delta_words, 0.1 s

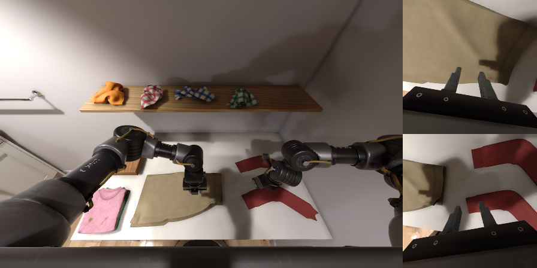R 269 637 260, -10 96 25, 94 1 35, 40. L -30 729 250, 0 100 0, 100 0 1, 40. Base. Head 0 48. Camera 1609, 0 74 67, 100 0 0

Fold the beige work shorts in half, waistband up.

R right 0 L right 33 up 3 away 13 open 5 B500500500 E501500
